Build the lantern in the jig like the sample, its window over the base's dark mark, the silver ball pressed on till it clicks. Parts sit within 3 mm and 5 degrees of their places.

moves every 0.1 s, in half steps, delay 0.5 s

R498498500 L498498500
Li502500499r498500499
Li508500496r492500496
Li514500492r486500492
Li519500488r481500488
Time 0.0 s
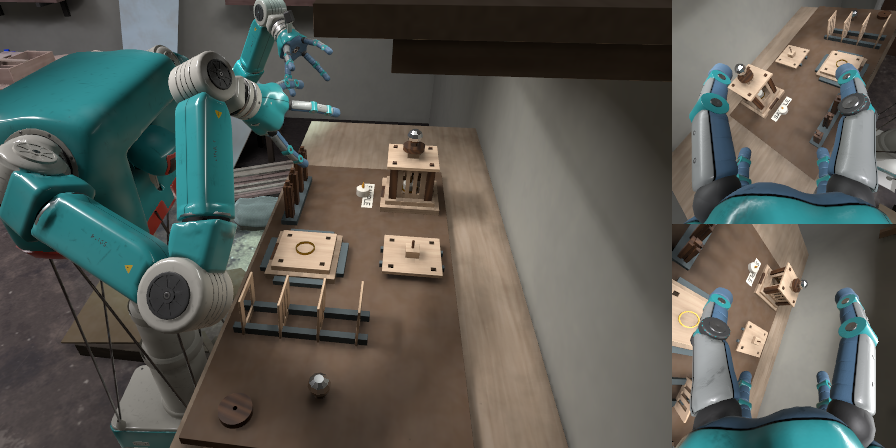C536 R485583432555556562583458464126t500427623i572500623m500572623r428500623e453605349 L484592530550554432446459427126t500573623i573500623m500427623r427500623e420621589

Li516500489r484500489
Li511500492r489500492
Li506500495r494500495
Li502500498r498500498
Li502500499r498500499
Ri502500499r498500499 Li501500500r499500500
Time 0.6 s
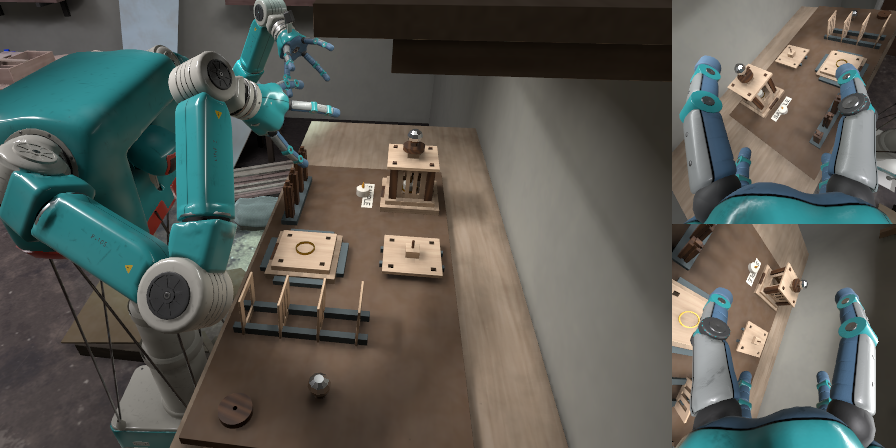C536 R485583432555556562583458464126t500427623i572500623m500572623r428500623e453605349 L483592530550554432446459427126t500573623i584500617m500427623r416500617e420621589

Ri509500496r491500496 Li501500500r499500500
Ri512500494r488500494
Ri520500488r480500488
hold
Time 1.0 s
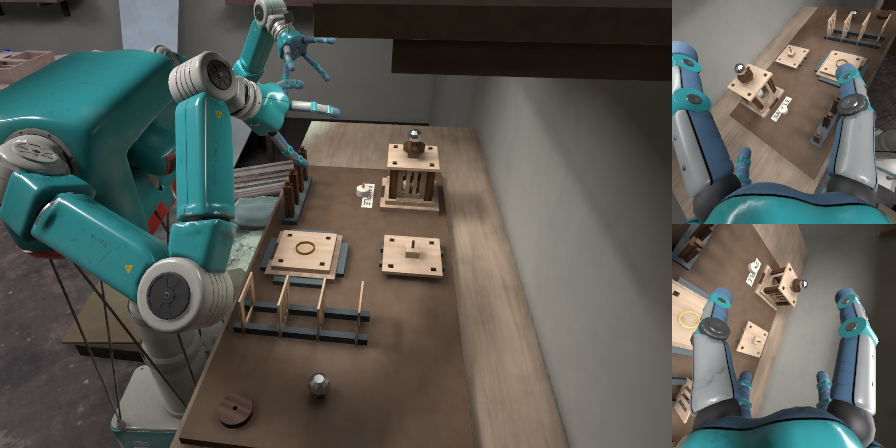C536 R485583432555556562583458464126t500427623i572500623m500572623r428500623e453605349 L483592530550554432446459427126t500573623i595500609m500427623r405500609e420621589

Ri512500491r488500491
Ri506500495r494500495
hold
Lt500499500i502500498m500502500r498500498
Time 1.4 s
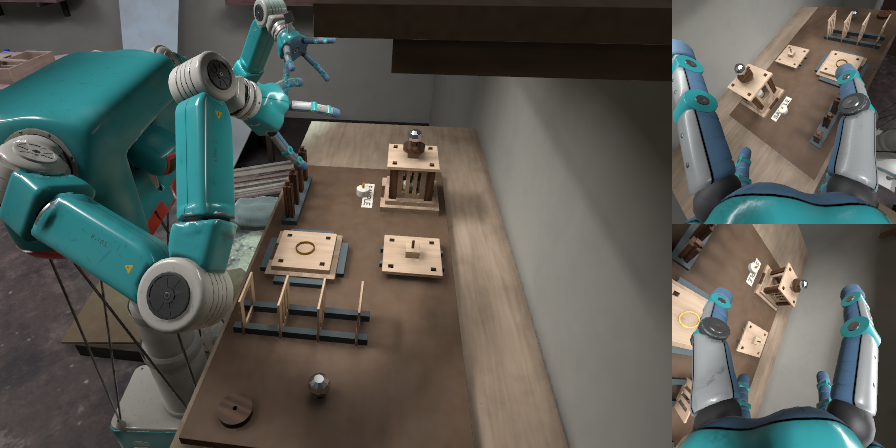C536 R485583432555556562583458464126t500427623i579500620m500572623r421500620e453605349 L483592530550554432446459427126t500573623i596500608m500427623r404500608e420621589

Lt500495500i493500505m500506501r501500500
Lt500482505i484500511m500520505
Lt500481504i488500509m500520504
Lt500481503i480500511m500519503r497500497
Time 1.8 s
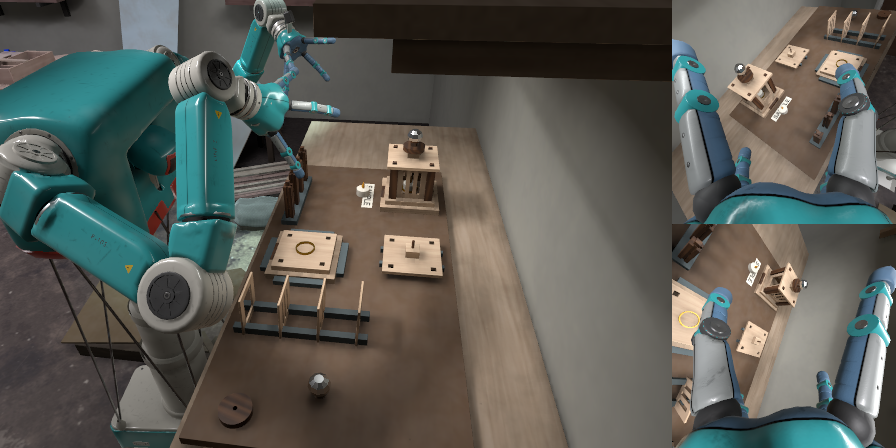C536 R485583432555556562583458464126t500427623i594500610m500572623r406500610e453605349 L483592530550554432446459427126t500573623i596500609m500427623r404500609e420621589

Lt500488500i479500509m500513500r496500496
Lt500491499i479500508m500510499
Lt500491498i478500506m500508498
Lt500489497i478500504m500508498
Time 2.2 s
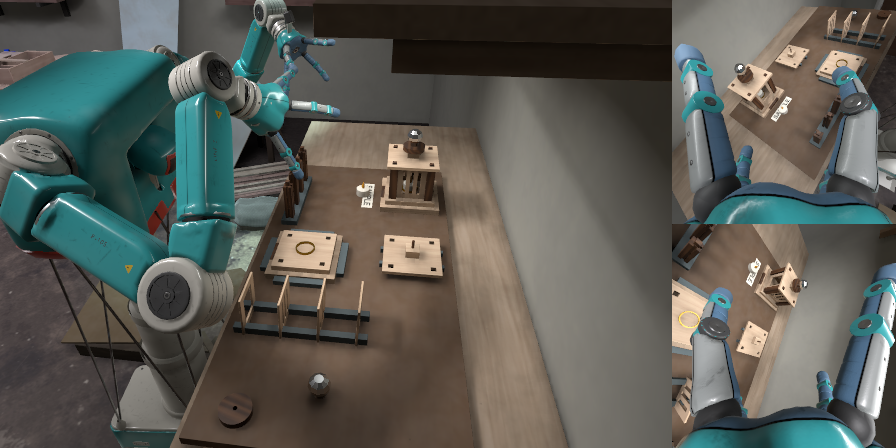C536 R485583432555556562583458464126t500427623i596500609m500572623r404500609e453605349 L483592530550554432446459427120t500567624i589500615m500434625r406500611e420621589

Lt500491497i477500502m500507498
Li477500500m500507498
Li477500498m500505498
Li478500497
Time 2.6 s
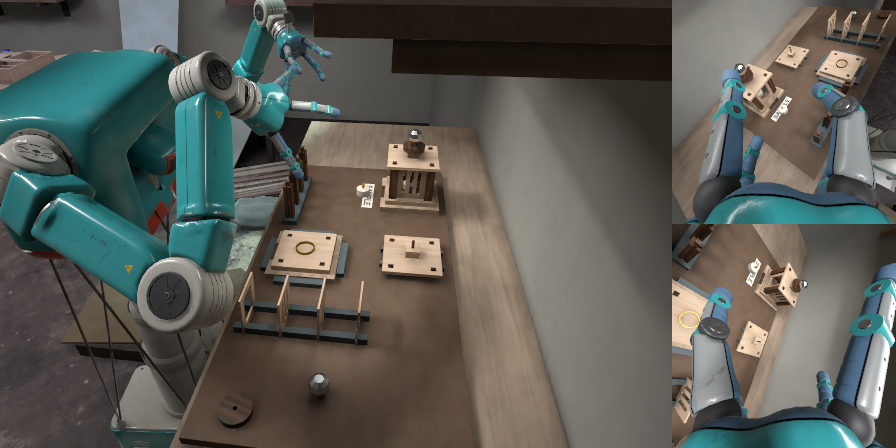C536 R485583432555556562583458464126t500427623i596500609m500572623r404500609e453605349 L483592530550554432446459427080t500547627i562500629m500454627r408500612e420621589

hold
Li493500498
L498496500i494500498
L496494499i494500498
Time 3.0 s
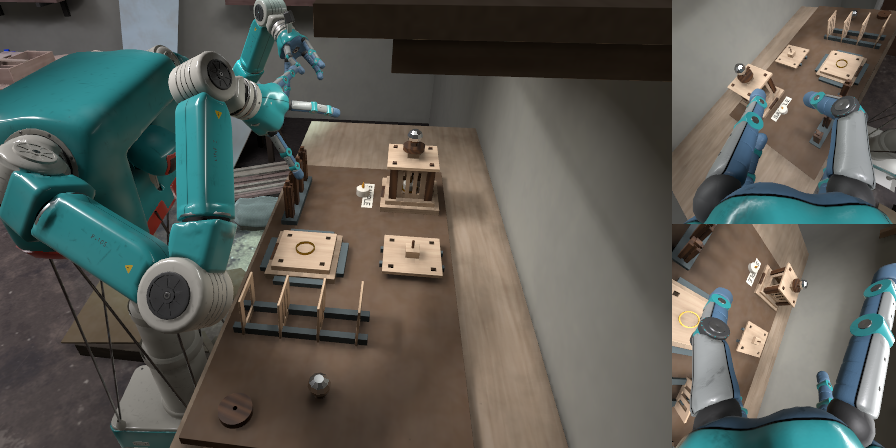C536 R485583432555556562583458464126t500427623i596500609m500572623r404500609e453605349 L483592530550554432446459427060t500536624i532500633m500462625r407500612e420621589

Li494500497
L498496500i495500497
Li496500498
Li495500496
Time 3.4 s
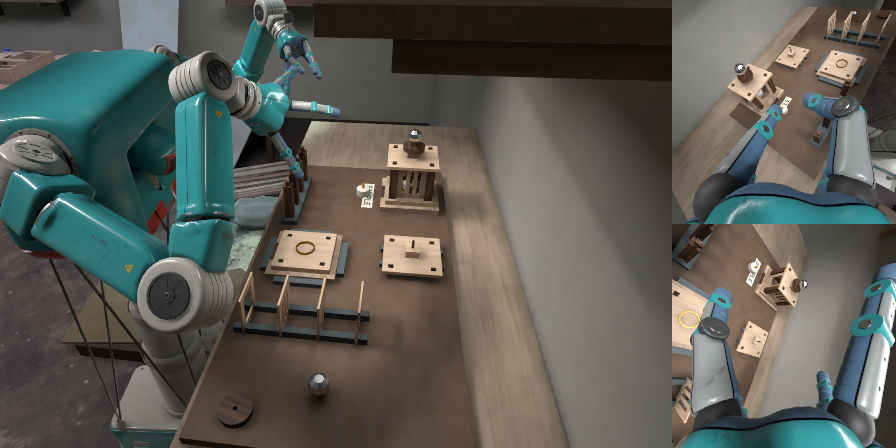C536 R485583432555556562583458464126t500427623i596500609m500572623r404500609e453605349 L483592530550554432446459427056t500535623i511500629m500465623r407500612e420621589

Li494500496
L497496496498502500500
L496494489496504501500i494500495
L493490477492508502500i495500495e504498499
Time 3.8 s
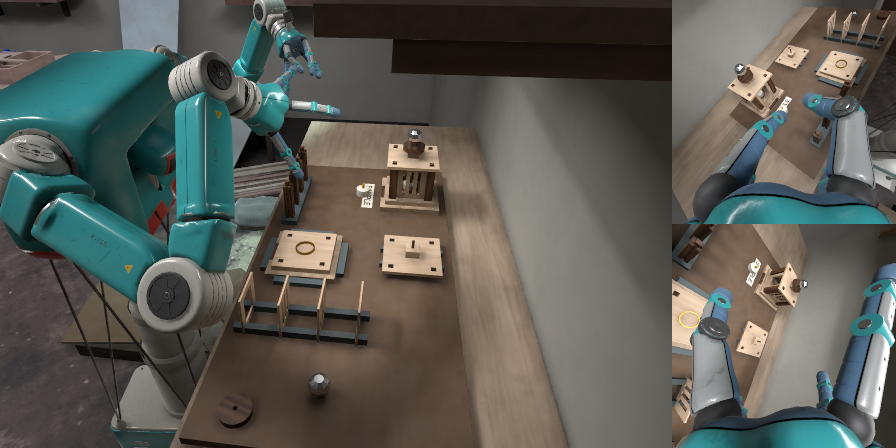C536 R485583432555556562583458464126t500427623i596500609m500572623r404500609e453605349 L483591530550554432446459427056t500535623i503500626m500465623r407500612e421620589

L489486465486514503500i495500495e500496502
L486480458480518504500i495500495e502496502
L480474451474522505500i495500494e506496499
L477466445469524508500i496500494e508494498
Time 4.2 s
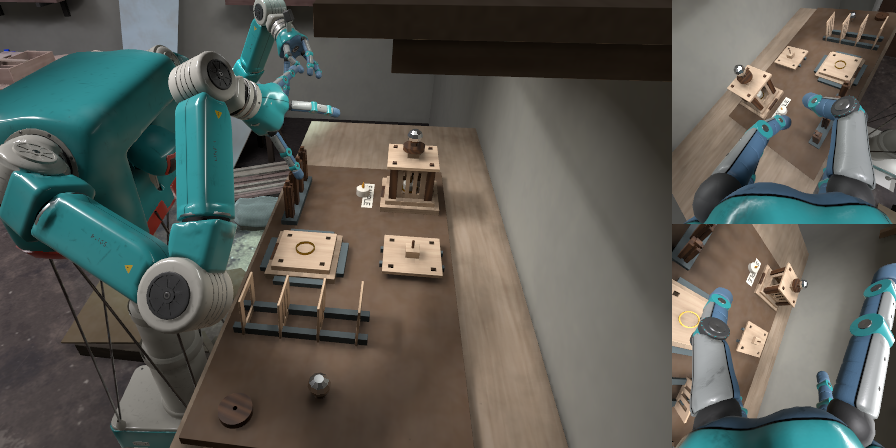C536 R485583432555556562583458464126t500427623i596500609m500572623r404500609e453605349 L483591530549554431445458428057t500535623i498500622m500465623r407500612e421621589

L474460442465526511500i496500494e510492498
L473454442460526516500i497500494e510492498
L473446446455526521500i497500494e512492498
L476438452452524526500i497500494e512492498
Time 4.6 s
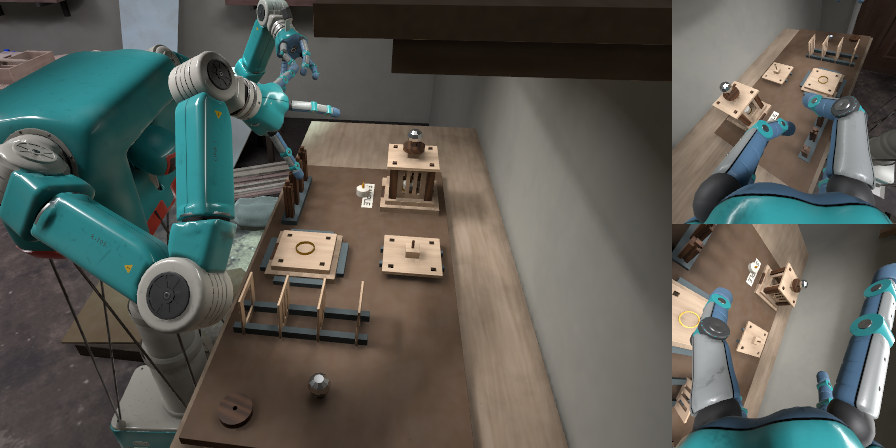C536 R485583432555556562583458464126t500427623i596500609m500572623r404500609e453605349 L481588522540546421439449440057t500535623i491500616m500465623r407500612e422620589

L482434459449522530500i497500494e512490498
L494430467446520537500i498500494e512490498
L508430476446516545500i498500494e514490497
L526434487445510553500i499500494e514488497
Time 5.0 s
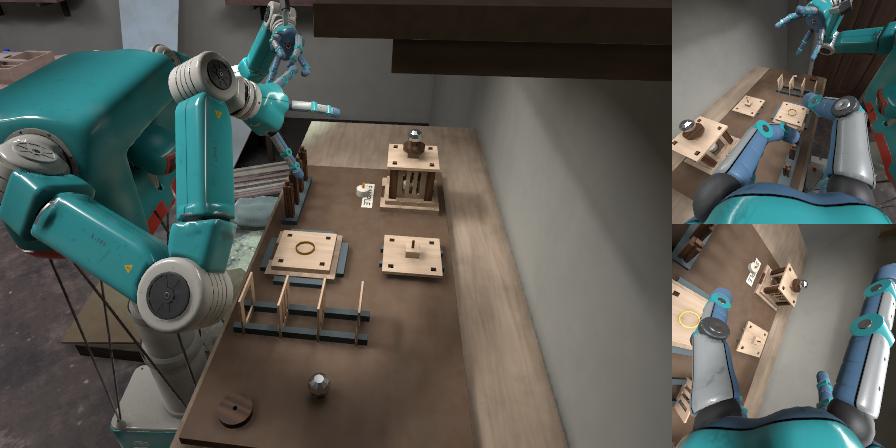C536 R485583432555556562583458464126t500427623i596500609m500572623r404500609e453605349 L475579509520524405437429469057t500535623i486500608m500465623r407500612e424618588

L546442493449506561500i499500494e512488498
L563456500451502564500i499500494e512488498
L580476503456496570500i499500493e512488498
L595500506462492577500i500500493e512488498
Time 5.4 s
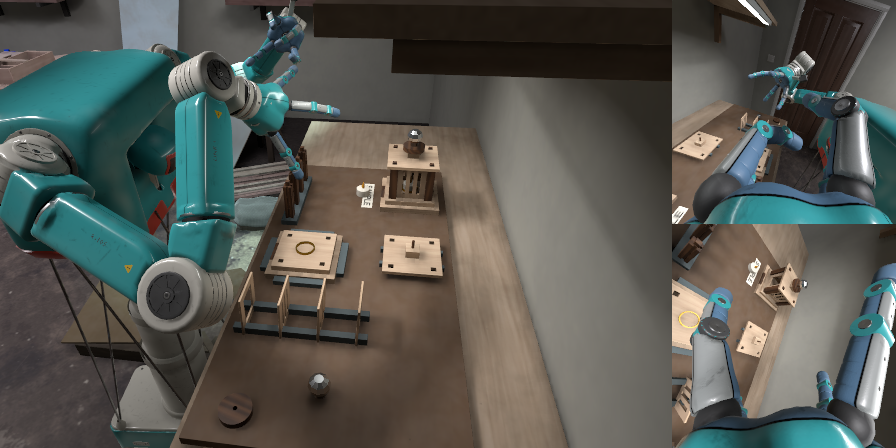C536 R485583432555556562583458464126t500427623i596500609m500572623r404500609e453605349 L472564500503489401456411509057t500535623i483500601m500465623r407500612e426615588

L603518508469488579500i500500494e510484500
L603538508476482578500i500500494e510480500
L595558506485478578500i501500494
L585580508493476579500i501500494e505476505
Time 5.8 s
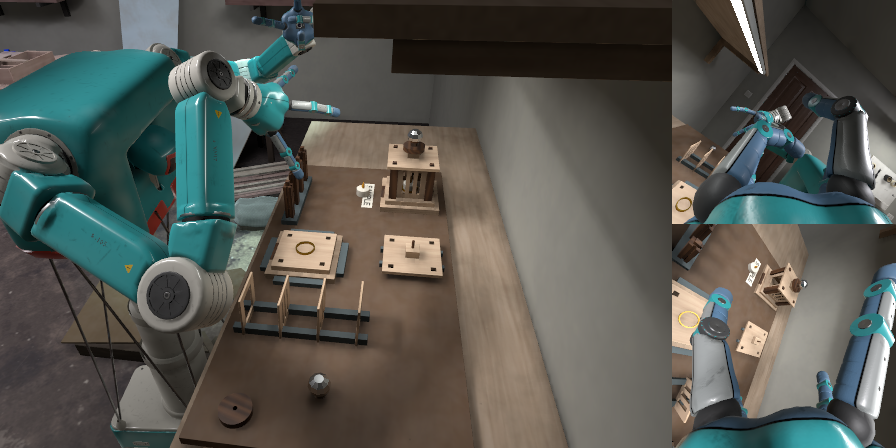C536 R485583432555556562583458464126t500427623i596500609m500572623r404500609e453605349 L484552499514456411499410544057t500535623i482500594m500465623r407500612e430612587

L571596509499476578500i501500494e505474505
L551610509507480576500e505476503
L532616510511482575500e505476503
L512618510514484573500e505476503
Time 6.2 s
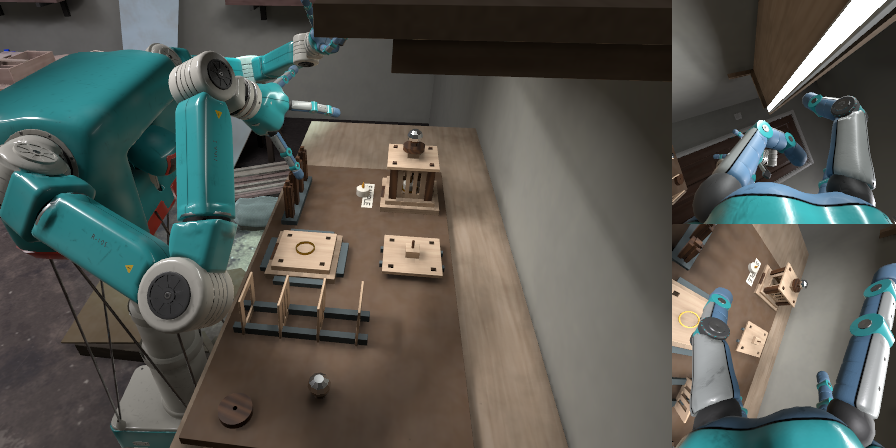C536 R485583432555556562583458464126t500427623i596500609m500572623r404500609e454605349 L508559501550457425540434564057t500535623i482500586m500465623r407500612e432609587

L496614513515486566500e503478504
L482604514516490560500e501482504
L472594516515494556500e502482502
L466578515515496548500
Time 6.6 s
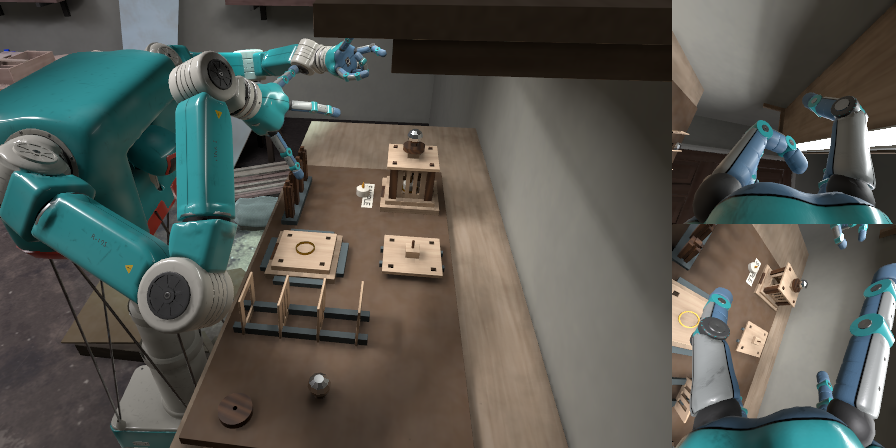C536 R485583432555556562583458464126t500427623i596500609m500572623r404500609e454605349 L522582503576495435559463572057t500535623i483500579m500465623r407500612e433603588

L466566513514496540500
L465552511511498535500
L469538510510500529500
L477524508508500519500
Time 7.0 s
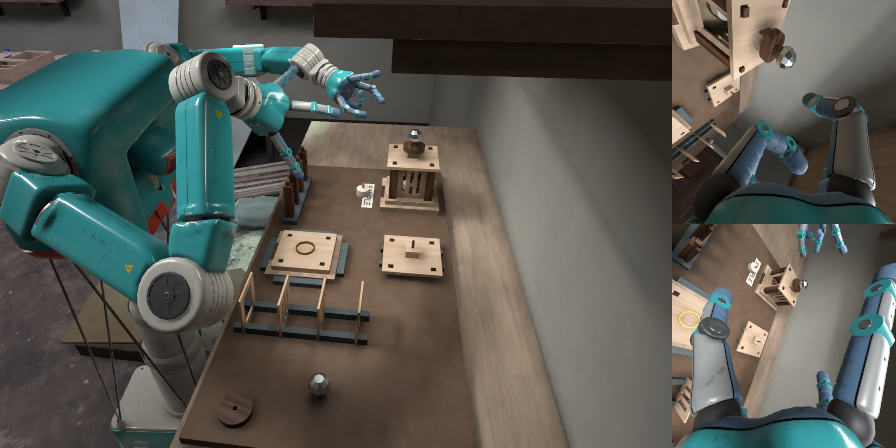C536 R485583432555556562583458464126t500427623i596500609m500572623r404500609e453605349 L521608506573539444565486575057t500535623i483500579m500465623r407500612e434599589

L487514505504500511500
L494504501
hold
hold
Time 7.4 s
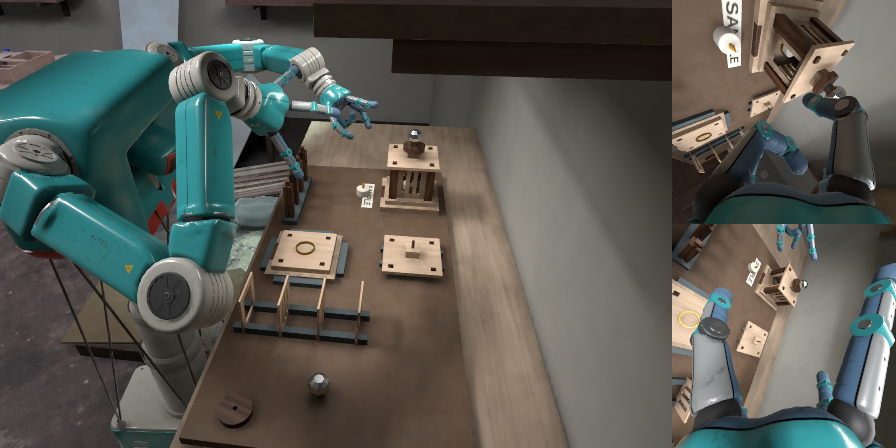C536 R485583432555556562583458464126t500427623i596500609m500572623r404500609e453605349 L513622509559564450566498575057t500535623i483500579m500465623r407500611e434596589

R497500494496494501500t500503500m500498500 L496522501
R498502488490488502500t500511500m500489500 L494552501
R499506482484480503500t500512500m500488500 L494576501
R497508476482474503500t500511500m500489500 L494588501502500500500
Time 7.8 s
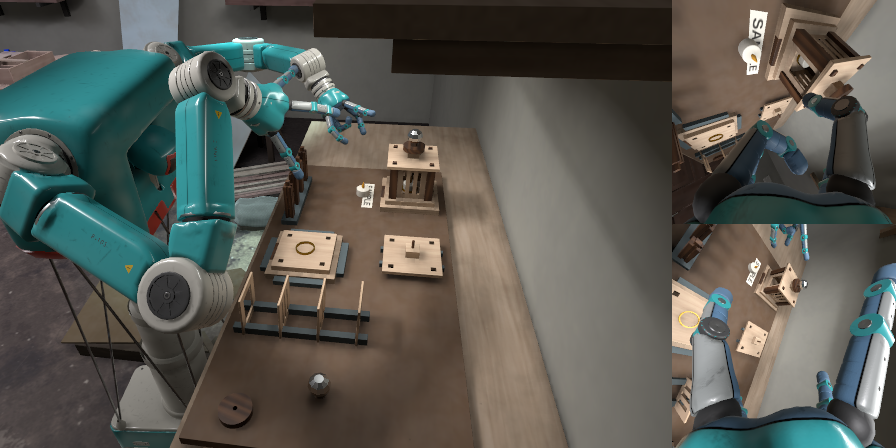C536 R485583432555556562583458464126t500427623i596500609m500572623r404500609e453605349 L511626510554569452566501575057t500535623i483500579m500465623r407500611e434595589

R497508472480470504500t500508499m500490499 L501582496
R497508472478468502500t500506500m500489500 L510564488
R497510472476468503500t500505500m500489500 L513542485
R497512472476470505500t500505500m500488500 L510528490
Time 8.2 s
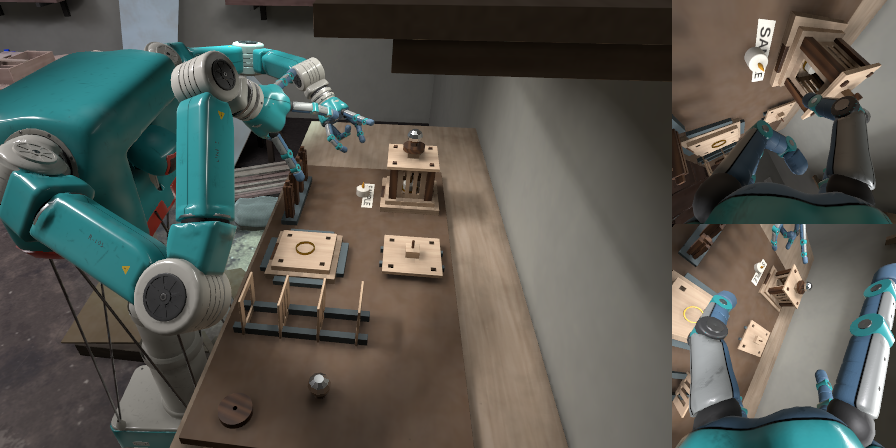C536 R485584430550559563586457472118t500434624i596500609m500566624r404500609e453605348 L510633510554569452566501575057t500535623i483500579m500465623r407500611e433598589

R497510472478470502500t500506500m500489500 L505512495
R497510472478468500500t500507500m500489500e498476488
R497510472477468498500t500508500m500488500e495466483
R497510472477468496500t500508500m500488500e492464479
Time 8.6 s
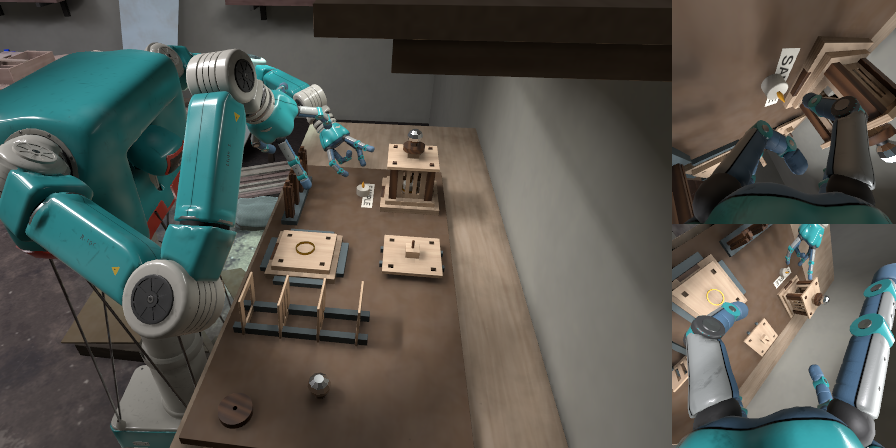C536 R485587425534570563590457499095t500445623i596500609m500553623r404500609e452602344 L511650509554570453566500575057t500535623i483500579m500465623r407500611e433607587

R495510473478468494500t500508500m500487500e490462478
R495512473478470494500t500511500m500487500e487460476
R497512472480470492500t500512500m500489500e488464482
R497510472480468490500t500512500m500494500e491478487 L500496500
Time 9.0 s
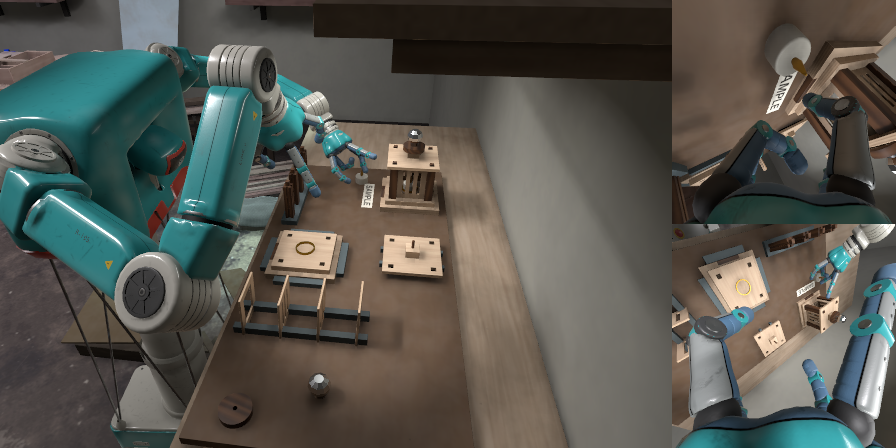C536 R484590418519581556588460527075t500452623i596500609m500541623r404500609e451598342 L513653508554570453566500575057t500535623i483500579m500465623r407500611e434610585

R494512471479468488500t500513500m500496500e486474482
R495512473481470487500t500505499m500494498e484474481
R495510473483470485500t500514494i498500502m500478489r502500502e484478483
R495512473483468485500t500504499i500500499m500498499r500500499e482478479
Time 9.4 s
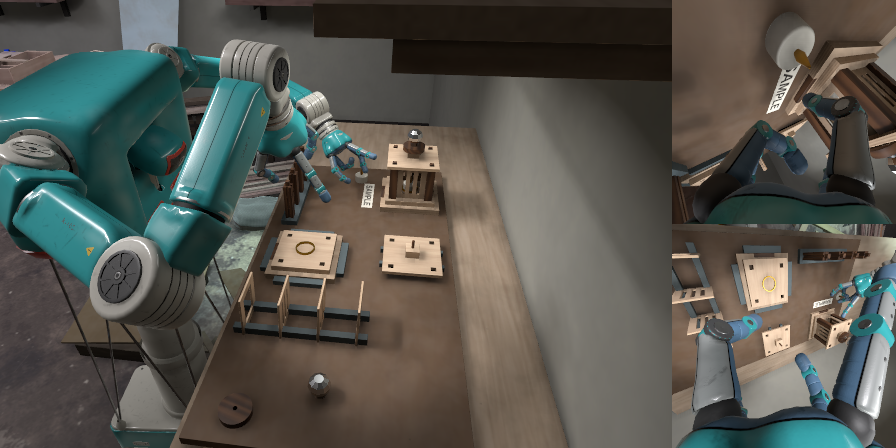C536 R483593412510588546577464553050t500463623i596500609m500526624r404500609e449590337 L513653508554570453566500575057t500535623i483500579m500465623r407500611e434610585

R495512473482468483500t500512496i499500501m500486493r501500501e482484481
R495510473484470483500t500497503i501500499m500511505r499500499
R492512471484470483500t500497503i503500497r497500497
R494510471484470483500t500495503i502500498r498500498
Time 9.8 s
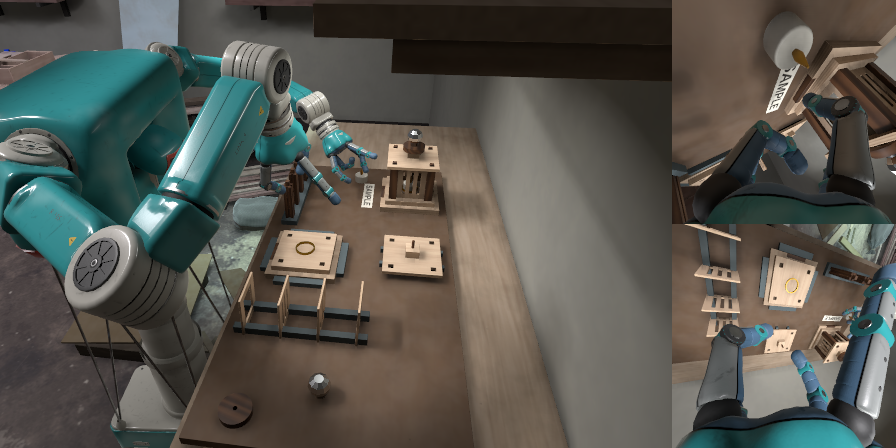C536 R483596405509593535558466574031t500475623i596500609m500520623r404500609e446584334 L513653508554570453566500575057t500535623i483500579m500465623r407500611e434610585

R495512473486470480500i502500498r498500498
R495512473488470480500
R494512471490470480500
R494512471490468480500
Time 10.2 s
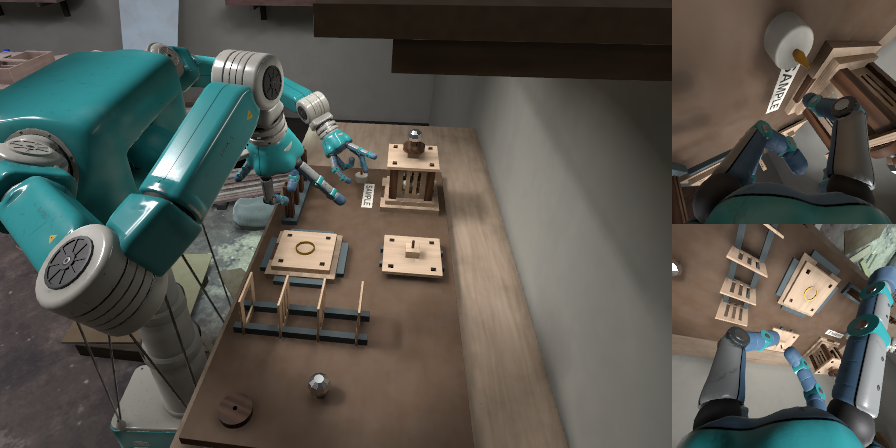C536 R482600399514595526535470589016t500483621i594500610m500512620r406500610e442581330 L513653508554570453566500575057t500535623i483500579m500465623r407500611e434610585

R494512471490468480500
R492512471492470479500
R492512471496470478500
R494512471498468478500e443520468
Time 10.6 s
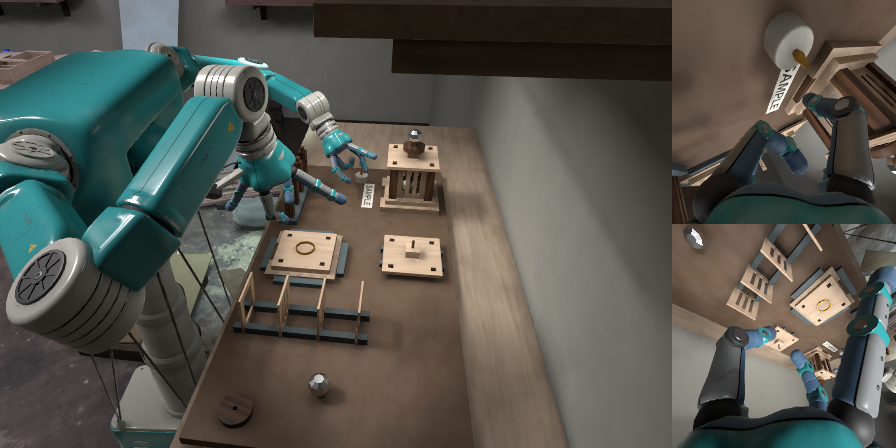C536 R481603393522595521509476597027t500479623i594500610m500520623r406500610e437582325 L513653508554570453566500575057t500535623i483500579m500465623r407500611e434610585

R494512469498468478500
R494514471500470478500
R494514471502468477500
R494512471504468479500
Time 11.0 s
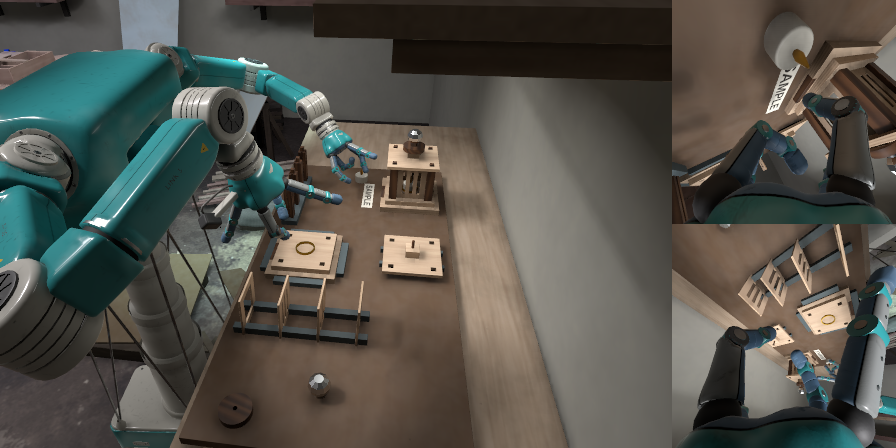C536 R480606386532592522483483597028t500479623i594500610m500520623r406500610e429584319 L513653508554570453566500575057t500535623i483500579m500465623r407500611e434610585

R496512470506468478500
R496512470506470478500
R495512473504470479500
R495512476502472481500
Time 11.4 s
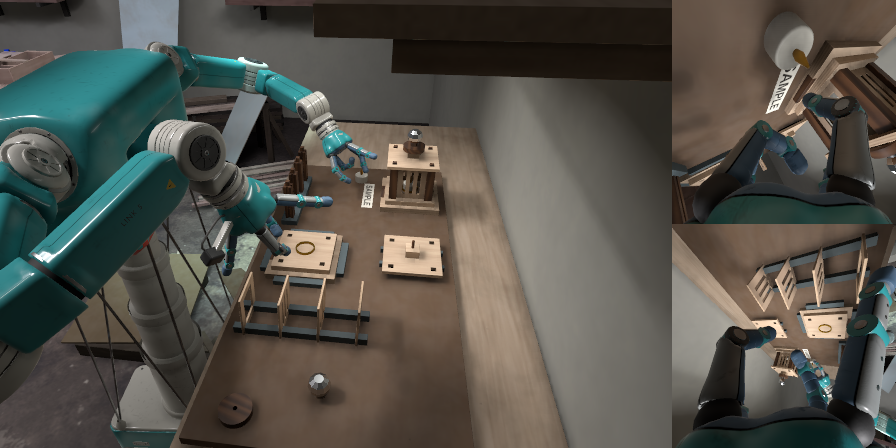C536 R480609380541586530458488590028t500479623i594500610m500520623r406500610e415586312 L513653508554570453566500575057t500535623i483500579m500465623r407500611e434610585

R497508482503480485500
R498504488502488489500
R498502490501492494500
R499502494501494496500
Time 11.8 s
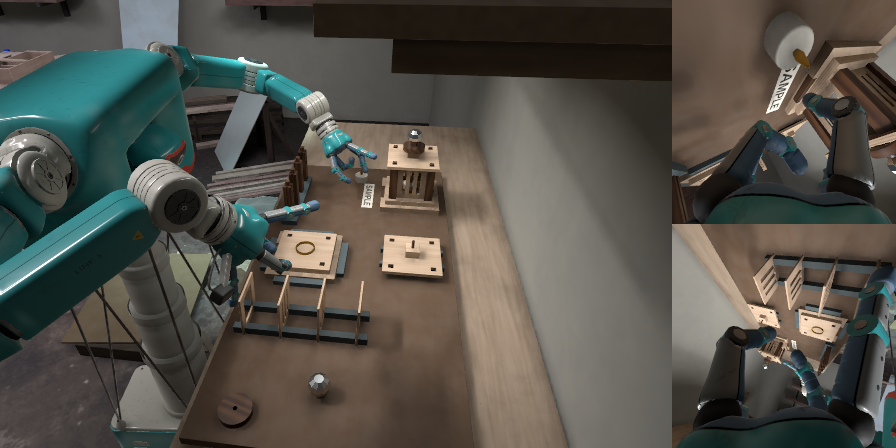C536 R479612374546577544437493577028t500479623i594500610m500520623r406500610e400588308 L513653508554570453566500575057t500535623i483500579m500465623r407500611e434610585

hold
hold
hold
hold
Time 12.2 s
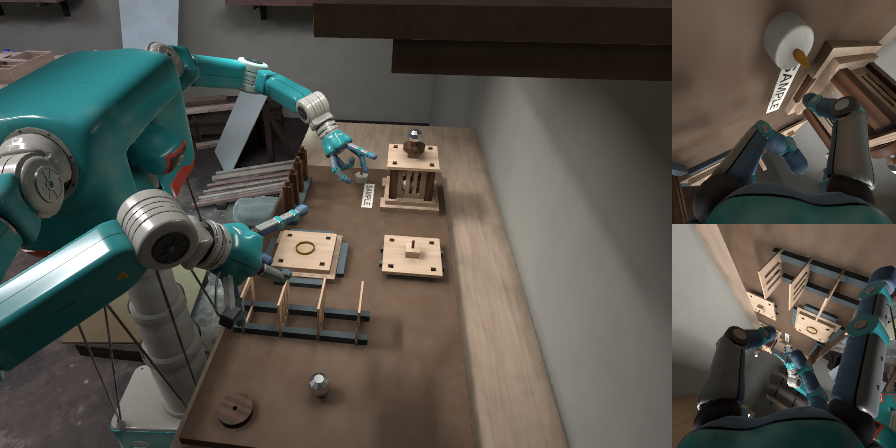C536 R479614370547571552427499568028t500479623i594500610m500520623r406500610e394595308 L513653508554570453566500575057t500535623i483500579m500465623r407500611e434610585

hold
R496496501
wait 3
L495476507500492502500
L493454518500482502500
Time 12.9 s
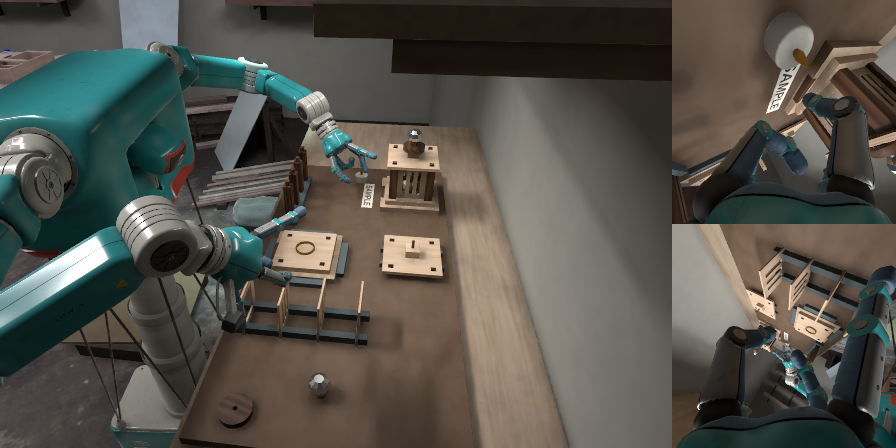C536 R479614370547571553425499567028t500479623i594500610m500520623r406500610e393597308 L513653508554570453566500575057t500535623i483500579m500465623r407500611e434610585

L488446535500474500500
L481454550500470500500
R498496500 L478480565500468500500
L478508567500468500500
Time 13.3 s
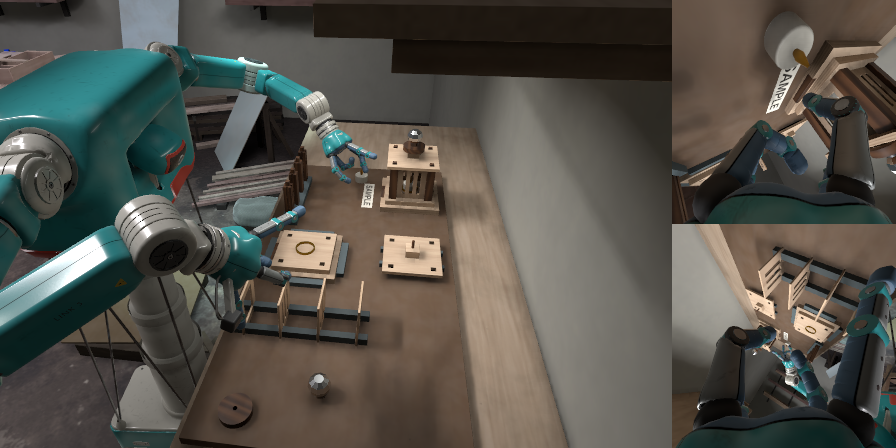C536 R479614370547571553425499567028t500479623i594500610m500520623r406500610e393596308 L513653508554570453565500576057t500535623i483500579m500465623r407500611e434610585

L492532544500478500500
L509544517500488500500
L516540499
L513526495
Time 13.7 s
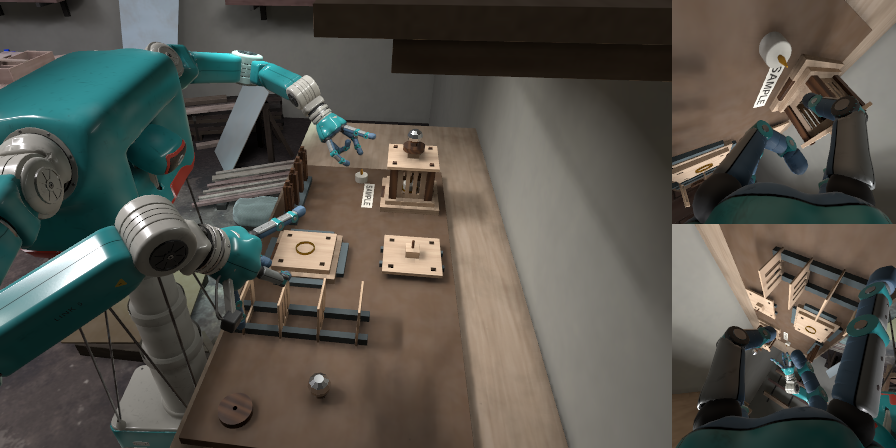C536 R479614370547571553425499567028t500479623i594500610m500520623r406500610e393596308 L510643517562570465549500587057t500535623i483500579m500465623r407500611e430605589

L506510497
hold
hold
L500498500
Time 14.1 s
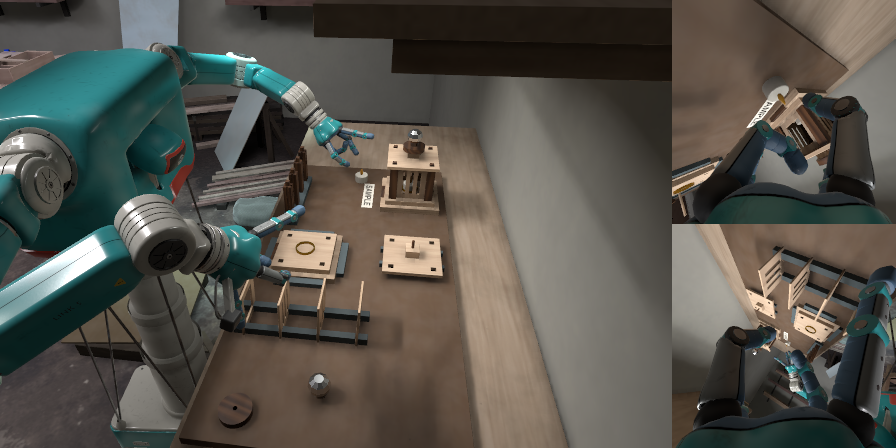C536 R478614370547571553425499567028t500479623i594500610m500520623r406500610e393596308 L510650525566570474536500593057t500535623i483500579m500465623r407500611e425608592

L502500500
L507510497
L513522493
L517528493500500502500
L517528495
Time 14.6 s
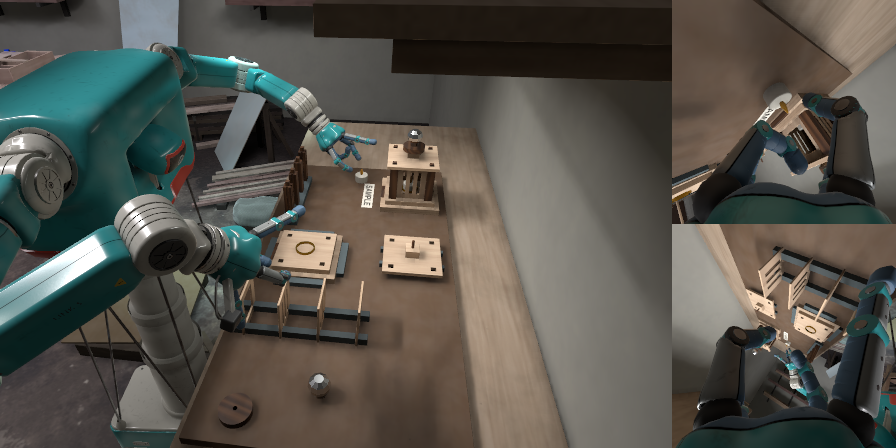C536 R478614370547571553425499567028t500479623i594500610m500520623r406500610e393596308 L511653524566570474536500593057t500535623i483500579m500465623r407500611e426610590

L513524495
L509518496
L504508497
L500500500
